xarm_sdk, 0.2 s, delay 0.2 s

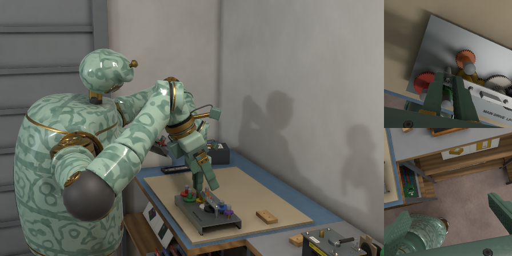R 399 -293 316, 39 14 -91, 34 -94 0, 110. L 397 212 93, 0 0 -100, 49 -87 0, 15. Base. Camera 363 -1293 680, 1 97 -24, 100 -1 0
right.set_servo_cartesian([399.0, -293.0, 315.6, 179.9, -24.3, 20.0])
right.set_gripper_position(850)
left.set_servo_cartesian([396.7, 212.4, 93.1, 179.9, 0.0, 29.3])
left.set_gripper_position(115)
base.move(0.0, 0.0, 0.0)

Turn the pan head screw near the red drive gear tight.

left.set_servo_cartesian([397.2, 213.3, 93.3, 180.0, -0.1, 40.5])
base.move(0.1, 0.0, 0.0)
